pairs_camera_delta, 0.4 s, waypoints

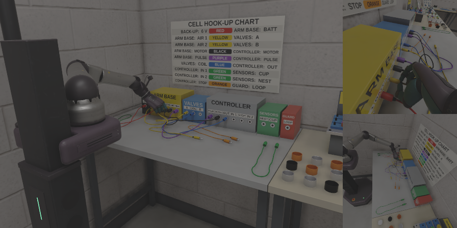R -58 -13 1623, 23 69 68, 81 25 -53, 0, tips 17 39 106, 18 59 108, 7 45 63, -10 43 56, -22 42 51. Base. Camera 509, -4 -96 -29

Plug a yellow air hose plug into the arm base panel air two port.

position x=+1 y=-4 z=+4 rotation rx=+0.2 ry=+0.8 rz=-0.2 thumb thumb_x=+4 thumb_y=+20 thumb_z=-14 index index_x=+4 index_y=-19 index_z=-12 middle middle_x=+0 middle_y=+0 middle_z=+1 ring ring_x=+0 ring_y=+0 ring_z=+0 little little_x=+0 little_y=+0 little_z=+0 | base forward=+0 left=+0 turn_left=+0.0
